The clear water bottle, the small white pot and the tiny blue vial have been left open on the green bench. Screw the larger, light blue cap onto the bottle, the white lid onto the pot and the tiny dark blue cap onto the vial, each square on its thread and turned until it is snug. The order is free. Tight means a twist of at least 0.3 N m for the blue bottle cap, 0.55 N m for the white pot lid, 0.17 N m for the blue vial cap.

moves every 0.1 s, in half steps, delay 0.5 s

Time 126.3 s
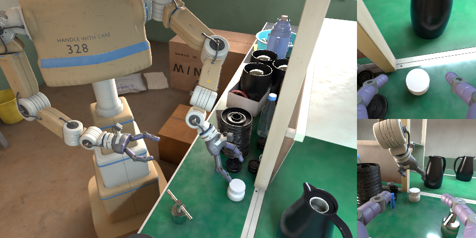C540 R475663403598505481481500402077t500453646i500546646e358641441 L548678392559572463446501416090t500553646i500447647e531598462

hold
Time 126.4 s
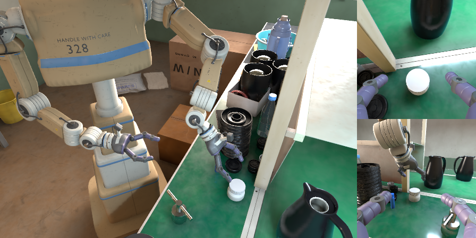C540 R475663403598505481481500402077t500453646i500546646e358641441 L548678392559572463446501416090t500553646i500447647e531598462

done
